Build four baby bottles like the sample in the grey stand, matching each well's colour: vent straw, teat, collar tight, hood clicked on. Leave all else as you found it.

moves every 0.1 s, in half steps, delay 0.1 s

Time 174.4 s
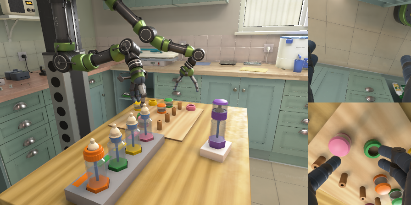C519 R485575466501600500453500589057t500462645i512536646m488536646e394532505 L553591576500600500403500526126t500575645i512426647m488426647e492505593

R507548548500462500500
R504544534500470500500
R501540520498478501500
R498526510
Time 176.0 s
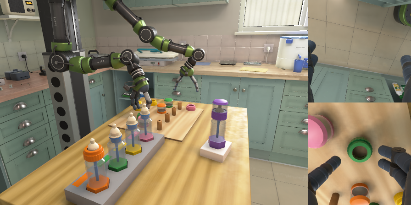C519 R486585475500600500433500574057t500462645i512536646m488536646e390532505 L553591576500600500403500526126t500575645i512426647m488426647e492505593

R498510501
R498520501
R498532501
R500536500
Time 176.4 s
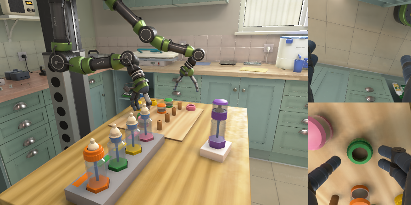C519 R486588475500600500433500574057t500462645i512536646m488536646e390532505 L553591577500600500403500526126t500575645i512426647m488426647e492505593

R500532500
R498526501t500504500i500496500m500496500
R497518499i500495500m500495500
R497510499t500505500
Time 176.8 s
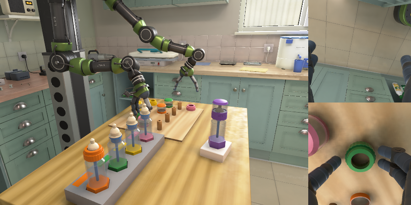C519 R486593475500600500433500574052t500464645i512534646m488534646e390532505 L553591576500600500403500526126t500575645i512426647m488426647e492505593

R498504501t500504500i500495500m500495500
Rt500504500i500496500m500495500
R498500501t500504500i500495500m500495500
Rt500504500i500496500m500495500
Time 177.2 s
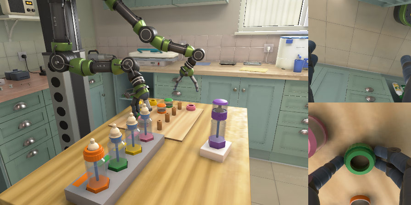C519 R486594475500600500433500574044t500468645i512530646m488529646e390532505 L553591576500600500403500526126t500575645i512426647m488426647e492505593

Rt500499500i500496500m500501500
Rt500501500i500499500m500499500
R498494501t500507499i500496499m500495499
R498484501t500513497i500493498m500491498
R496466497t500514497i500491498m500490498
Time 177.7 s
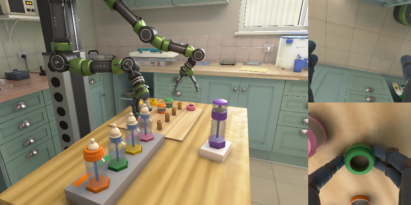C519 R486594475500600500433500574041t500470645i512527646m488528647e390532505 L553591576500600500403500526126t500575645i512426647m488426647e492505593

R498446492500502500500i500490498m500489498
R495428478500504500500
R494416458500510500500m500488497
R490414433500514500500
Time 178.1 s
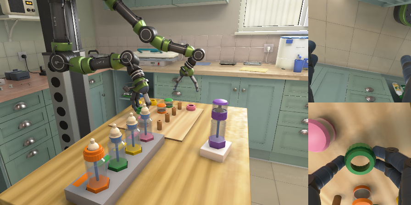C519 R486583471500600500435500576039t500471645i512527646m488528647e391532506 L553591577500600500403500526126t500575645i512426647m488426647e492505593

R489416413500518500500
R488424398500520500500
R487432387500520500500
R484440382500520500500
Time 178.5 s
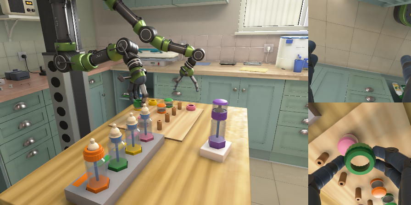C519 R485571458500600501442500581039t500471645i512527646m488528647e395532505 L553591577500600500403500526126t500575645i512426647m488426647e492505593

R484446378500520500500
R483452376499520503500
R482454374499518503500
R484454373498516501500
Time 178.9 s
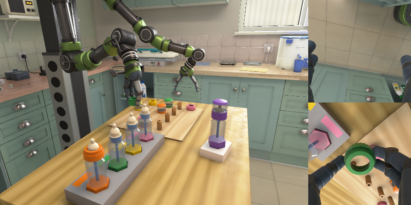C519 R482562437500600501452499588039t500471645i512527646m488528647e405532500 L553591576500600500403500526126t500575645i512426647m488426647e492505593

R484454373500516500500
R485454375500514500500
R483456376500512500500
R482458374500510500500
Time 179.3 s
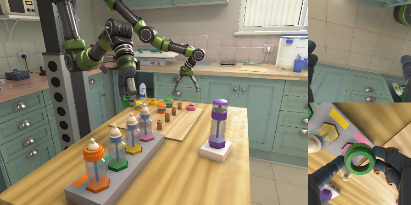C519 R480555415500600502460498592039t500471645i512527646m488528647e415530489 L553591576500600500403500526126t500575645i512426647m488426647e492505593

R482460374498510501500
R483464376498508501500
R484472378498508501500
R485484388500506500500
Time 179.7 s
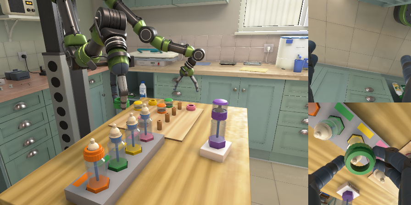C519 R477548391499600502466498594039t500471645i512527646m488528647e423523471 L553591576500600500403500526126t500575645i512426647m488426647e492505593

R486500404
R490516429
R493526456
R496526479497502499500
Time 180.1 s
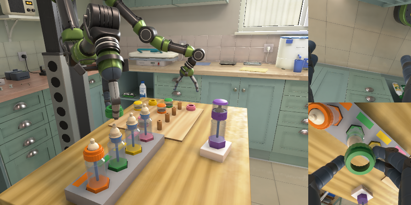C519 R476550376499600503467497594039t500471645i512527646m488528647e425519462 L553591576500600500403500526126t500575645i512426647m488426647e492505593

R496516493
hold
hold
hold
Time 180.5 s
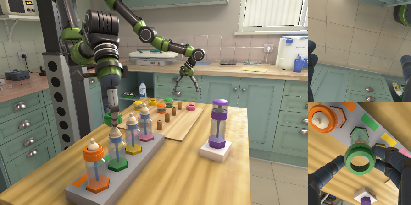C519 R475552375499600502468498595039t500471645i512527646m488528647e425519462 L553591576500600500403500526126t500575645i512426647m488426647e492505593

hold
hold
R500496504
hold
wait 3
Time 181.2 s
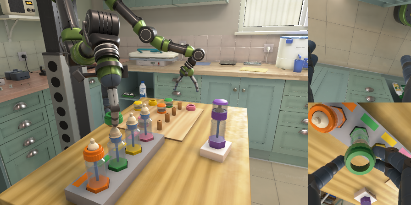C519 R476552375499600502468498595039t500471645i512527646m488528647e425519462 L553591576500600500403500526126t500575645i512426647m488426647e492505593

R497508504499500498500
R496520505498500496500
R497534506
R497540504
R497540504
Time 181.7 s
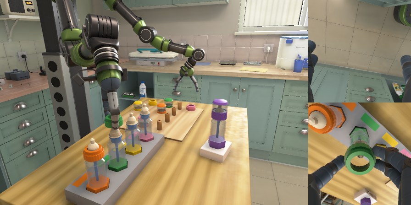C519 R475555376501600501468499595039t500471645i512527646m488528647e424520463 L553591576500600500403500526126t500575645i512426647m488426647e492505593

R499536503
R497530504
R499524503
R499516503
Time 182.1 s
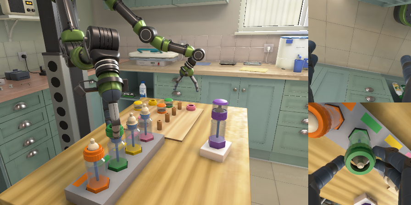C519 R475562376501600501468499595039t500471645i512527646m488528647e424520464 L553591576500600500403500526126t500575645i512426647m488426647e492505593

R499512503
hold
hold
hold
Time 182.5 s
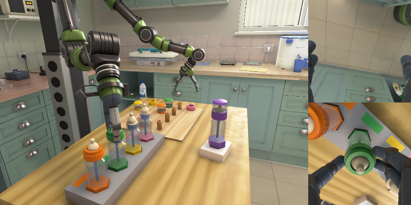C519 R476564376501600501468499595039t500471645i512527646m488528646e423521464 L553591576500600500403500526126t500575645i512426647m488426647e492505593

R497502504502540499500
R497502504502580499500
R497502504500612500500
R497502504498622501500
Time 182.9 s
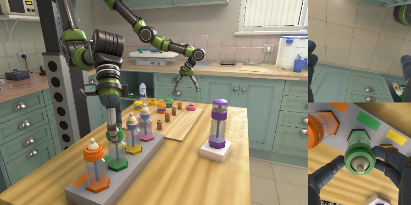C519 R475564376502600502503498600039t500471645i512527646m488528646e426519463 L553591576500600500403500526126t500575645i512426647m488426647e492505593

R499502503498626501500
R499502503498626501500
R496502502501628502500
R496502502501628502500
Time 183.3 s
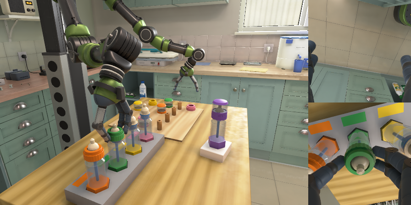C519 R475565376503600500569498573039t500471645i512527646m488528646e433513458 L553591576500600500403500526126t500575645i512426647m488426647e492505593

R497502504501626502500
R497502504501620502500t500509498i500493498m500492498
R496502502503588501500t500503500i500497500m500497500
R495504503504552500500t500499500i500501500m500501500
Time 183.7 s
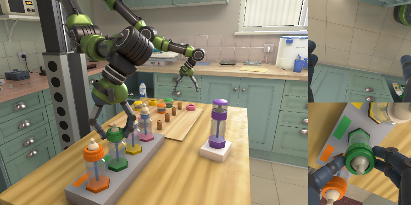C519 R475565376502600499599498514040t500470645i512527646m488528646e440503448 L553591576500600500403500526126t500575645i512426647m488426647e492505593

R495504503504520500500t500498500i500502500m500502500
R495502503502498499500t500497500i500504500m500503500
R496500502502458499500t500496500i500504500m500504500
R498496501500420500500t500496500i500506500m500505500
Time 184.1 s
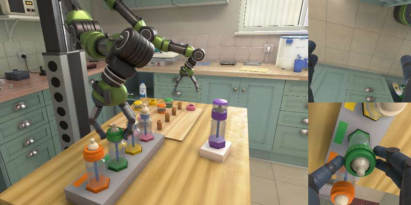C519 R475566376502600500599498513046t500467645i512530646m488531647e440502448 L553591576500600500403500526126t500575645i512426647m488426647e492505593

R499496503500390500500
R499496503498376501500
R499496503498368501500
R498498501498366501500
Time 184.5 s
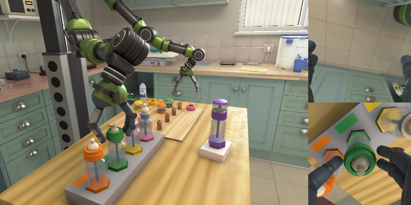C519 R476566376502600502569497573053t500464645i512535646m488535647e434512456 L553591576500600500403500526126t500575645i512426647m488426647e492505593

R498498501497368499500
R498498501497374499500t500504500i500496500m500496500
R497496499497404499500i500495500m500495500
R497496499497442499500t500505500m500495500
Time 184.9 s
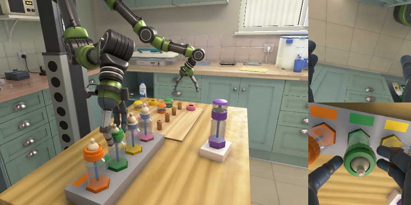C519 R476566376500600503503497600048t500467645i512532646m488532647e427519463 L553591576500600500403500526126t500575645i512426647m488426647e492505593

Rt500504500i500495500m500495500
R497498504500502500500t500504500i500495500m500495500
R497500504500544500500t500501500m500495500
R497500504500586500500t500503500i500499500m500498500
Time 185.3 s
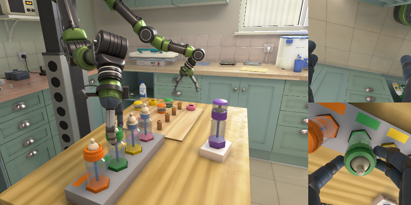C519 R475565375500600502496498600042t500470645i512529647m488529647e426519463 L553591576500600500403500526126t500575645i512426647m488426647e492505593

R497500504500618500500t500508499i500496499m500495499
R496500502500632500500t500513497i500492498m500491498
R496500502498638501500t500513496m500491497
R496500502499640503500t500514496i500489497m500489497
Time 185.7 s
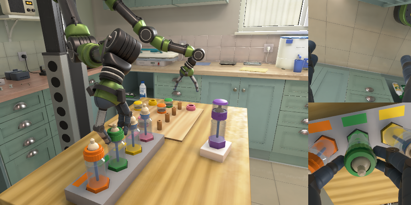C519 R475566376502600502566497575039t500472645i512528646m488528647e433513457 L553591576500600500403500526126t500575645i512426647m488426647e492505593

R497500504499640503500t500513497i500489498
R496498505499634503500t500509498i500492498m500491498
R496498505499598503500t500503500i500497500m500497500
R495496503501556502500t500499500i500501500m500501500
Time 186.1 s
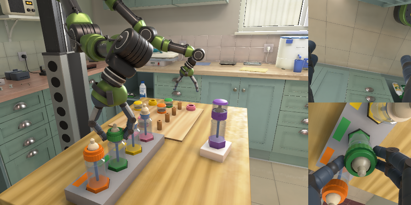C519 R475566376503600500599498515039t500471645i512528646m488528646e439504449 L553591576500600500403500526126t500575645i512426647m488426647e492505593

R496496502500520500500t500498500i500503500m500502500
R497496504500494500500t500497500i500504500m500504500
R499496503500454500500t500496500i500504500m500504500
R499496503500416500500t500496500i500504500m500505500
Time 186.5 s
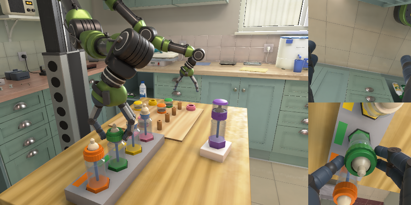C519 R475566376502600500600498504045t500469645i512531646m488531647e440501446 L553591576500600500403500526126t500575645i512426647m488426647e492505593

R500496500500386500500t500496500
R498496501500372500500i500502500m500502500
R498496501500364500500
R497496504497362499500
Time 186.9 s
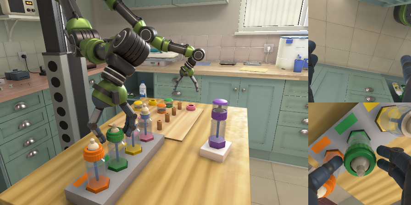C519 R476566375502600502577497563053t500464645i512534646m488535647e436509454 L553591576500600500403500526126t500575645i512426647m488426647e492505593

R499498503497362499500
R498498501497370499500t500504500i500496500m500496500
R497496499496402500500i500495500m500495500
R497496499497440499500t500505500m500495500
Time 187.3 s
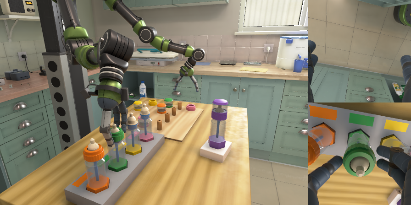C519 R476566376500600503504497600048t500467645i512532646m488532647e427519463 L553591576500600500403500526126t500575645i512426647m488426647e492505593

Rt500504500i500495500m500495500
R499498503500502500500t500504500i500495500m500495500
R497500504500544500500t500504500i500495500m500495500
R497500504500586500500t500502500i500499500m500498500
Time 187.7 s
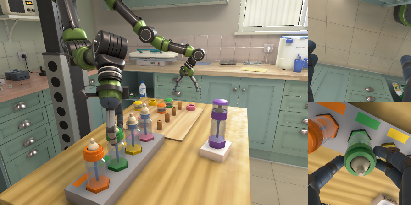C519 R476566375500600502496498600042t500470645i512528647m488529647e426519463 L553591576500600500403500526126t500575645i512426647m488426647e492505593

R496500502500618500500t500507499i500496499m500495499
R496500502498634501500t500512497i500492498m500491498
R496502502498638501500t500513496i500491497m500490497
R496502502499640503500t500514496i500490497m500489497
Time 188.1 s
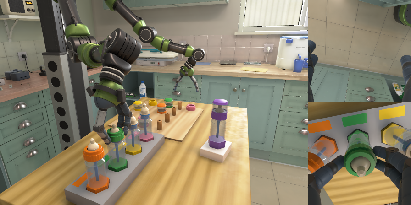C519 R475566376502600502558497581039t500471645i512528646m488528647e432515459 L553591576500600500403500526126t500575645i512426647m488426647e492505593

R497500504501640502500t500513497i500490498
R496498505501634502500t500510498i500492499m500492498
R496498505501598502500t500503500i500497500m500497500
R496496505501556502500t500499500i500501500m500501500
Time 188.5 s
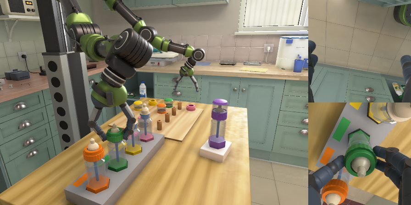C519 R475566376503600500599497515039t500471645i512528646m488528646e439504449 L553591576500600500403500526126t500575645i512426647m488426647e492505593

R497496504501524502500t500498500i500502500m500502500
Rt500497500i500503500m500503500
Rt500496500i500504500m500504500
Rt500496500i500505500m500505500
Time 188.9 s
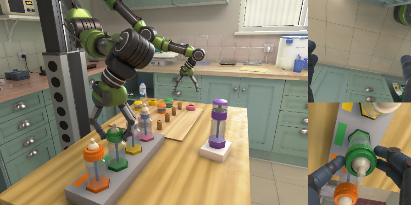C519 R475566376502600500600498498045t500468645i512530646m488531647e441500445 L553591576500600500403500526126t500575645i512426647m488426647e492505593

hold
Rt500498500
R499498503499476498500
R499496503499432498500
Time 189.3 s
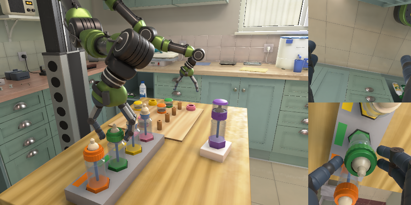C519 R475566376502600500600498501052t500465645i512534646m488535647e441500446 L553591576500600500403500526126t500575645i512426647m488426647e492505593

R499496503499394498500
R496496502498372501500
R496496502498366501500
R497498504498364501500
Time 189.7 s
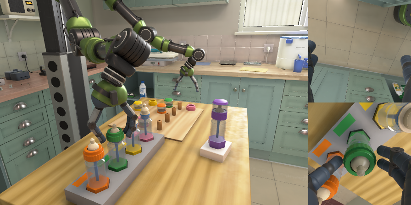C519 R475566375503600502583497555053t500465645i512534646m488535647e437508452 L553591576500600500403500526126t500575645i512426647m488426647e492505593

R499496503498364501500
R498498501497362499500
R497496499497384499500t500504500i500495500m500495500
R497496499496420500500
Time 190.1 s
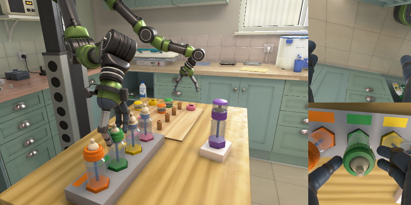C519 R476566376500600503518497598053t500465645i512534646m488535647e429517461 L553591576500600500403500526126t500575645i512426647m488426647e492505593

R498496501497458499500t500504500m500495500
R499498503497486499500t500504500i500495500m500495500
R497500504500522500500t500504500i500495500m500495500
R497500504500566500500t500501500m500495500
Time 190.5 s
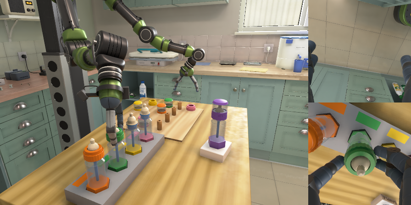C519 R476566375500600502496498600042t500470645i512529646m488529647e426519463 L553591576500600500403500526126t500575645i512426647m488426647e492505593

R497500504502604499500t500504499i500498499m500497499
R496502502500628500500t500509498i500495499m500494498
R496502502498636501500t500514497i500492498m500491498
R496500502499640503500t500513497m500491498
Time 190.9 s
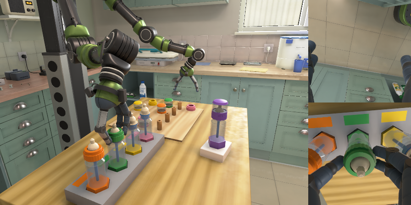C519 R475566376502600503550497587040t500470645i512528646m488528646e430516460 L553591576500600500403500526126t500575645i512426647m488426647e492505593

R496500502499640503500t500513497i500491498m500490498
R496500505501640502500
R496498505501618502500t500506499i500495499m500495499
R496498505501578502500t500499500i500500501m500500501
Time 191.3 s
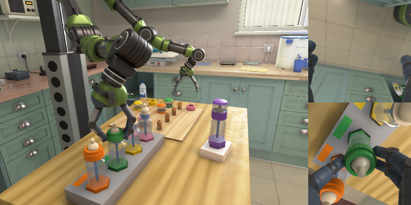C519 R475566376503600500599497515039t500471645i512528646m488528646e440503448 L553591576500600500403500526126t500575645i512426647m488426647e492505593

R497496504t500498500i500502500m500502500
R497496504500508500500t500497500i500503500m500503500
R497496504500474500500t500497500i500504500m500504500
R498496501500434500500t500496500i500505500m500505500
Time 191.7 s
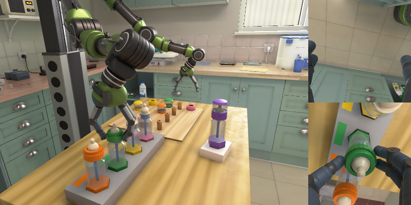C519 R475566376502600500600498501044t500468645i512530646m488530647e441500446 L553591576500600500403500526126t500575645i512426647m488426647e492505593

R499496503500398500500
R498496501500376500500t500497501i500503500
R498496501498368501500
R498496501497364499500
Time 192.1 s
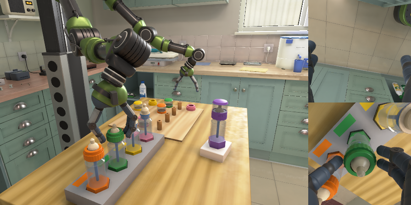C519 R475566375502600502577497564053t500464645i512534646m488534647e435510455 L553591576500600500403500526126t500575645i512426647m488426647e492505593

R499498503497364499500
R497498504497364499500
R498496501497384499500t500505500i500495500m500495500
R497496499497420499500
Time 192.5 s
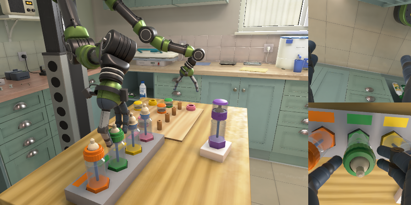C519 R476566376501600503518497598053t500464646i512535646m488535647e429517461 L553591576500600500403500526126t500575645i512426647m488426647e492505593

R498496501497458499500t500505500i500495500m500495500
R498500501498486501500t500506500i500495500m500495500
R497500504500522500500t500506500i500495500m500495500
R497500504500566500500t500501500i500499500m500499500
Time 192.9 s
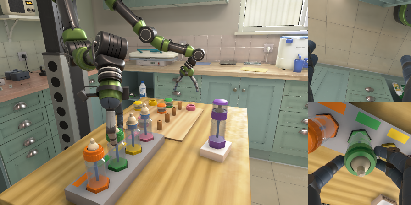C519 R476566375500600502496498600041t500470646i512529647m488529647e426519463 L553591576500600500403500526126t500575645i512426647m488426647e492505593

R497500504500604500500t500505498i500496499m500496499
R496500502500628500500t500510497i500493498m500492498
R496500502500636500500t500514496i500491498m500490498
R496500502499640503500
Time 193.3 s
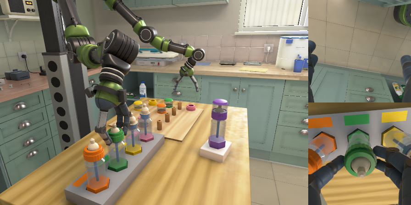C519 R475566376502600502550497587040t500471645i512528646m488528647e430516460 L553591576500600500403500526126t500575645i512426647m488426647e492505593

R497500504499640503500t500513497i500490498m500490498
R497500504499640503500
R496498505499616503500t500507499i500495499m500495499
R496496505501576502500t500501500i500501500m500501500
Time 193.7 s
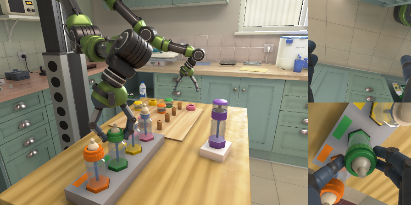C519 R475566376503600500599498515039t500471645i512528646m488528647e440503448 L553591576500600500403500526126t500575645i512426647m488426647e492505593

Rt500499500i500502500m500502500
R496496502500510500500t500497500i500503500m500503500
R496496502500476500500t500496500i500504500m500503500
R498496501500434500500t500495500i500505500m500505500
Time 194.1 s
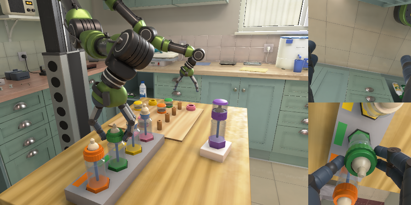C519 R475566376502600500600498504045t500468645i512531646m488531647e440501446 L553591576500600500403500526126t500575645i512426647m488426647e492505593

R501496502500398500500t500496500
R501496502500376500500t500497500
R499496503498368501500m500501500
R497496504497364499500
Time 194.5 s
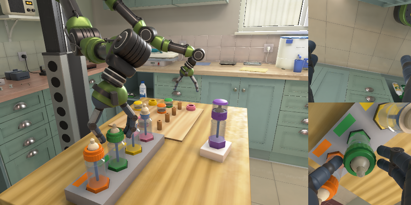C519 R476566376502600502577497564053t500464645i512535646m488535647e435510455 L553591576500600500403500526126t500575645i512426647m488426647e492505593

R496496502497364499500
R498498501497364499500
R498496501497384499500t500505500i500495500m500495500
R498496501497420499500
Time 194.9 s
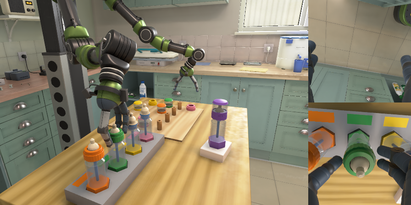C519 R476566376501600503518497598053t500464645i512535646m488535647e429517461 L553591576500600500403500526126t500575645i512426647m488426647e492505593

R498496501497456499500t500505500m500495500
R498498501t500505500i500495500m500495500
Rt500505500m500495500
Rt500499500i500495500m500499500
